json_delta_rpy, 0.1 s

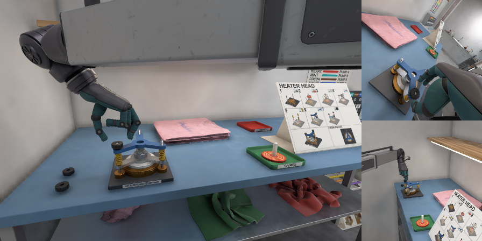R 504 504 136, 0 0 -100, 17 -99 0, 47, tips 15 16 122, 24 78 123, 6 79 122, -9 32 78, -18 32 70. Base. Camera 68 422 291, 95 -18 -26, -18 -98 2

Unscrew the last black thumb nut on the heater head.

{"arm": {"position": {"x": -0.9, "y": 0.6, "z": -3.0}, "rotation": {"roll": 0.0, "pitch": 0.0, "yaw": -1.0}, "grip": 0.42, "thumb": {"thumb_x": 0.0, "thumb_y": 1.0, "thumb_z": 0.0}, "index": {"index_x": 0.0, "index_y": -1.0, "index_z": 0.0}, "middle": {"middle_x": 0.0, "middle_y": -1.0, "middle_z": 0.0}}}
